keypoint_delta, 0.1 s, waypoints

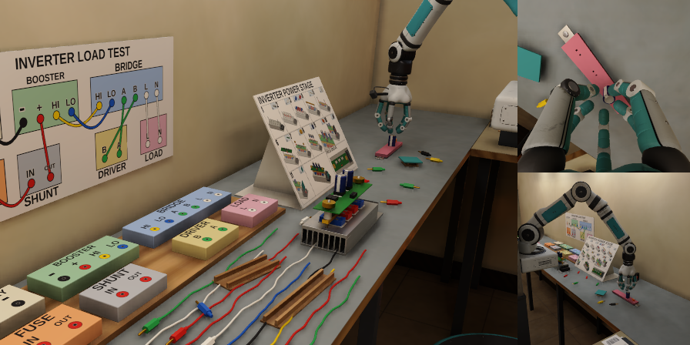R 474 443 1962, -1 100 -1, 45 1 89, 34, tips 0 -25 147, 23 -8 146, 15 20 146, -14 20 146, -24 -8 146. Base. Camera 523, 1 30 95, 100 -5 0

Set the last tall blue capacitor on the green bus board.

R509507515501500505497500497t500501500i500500500m500500500r500500500l500500500 B500500500
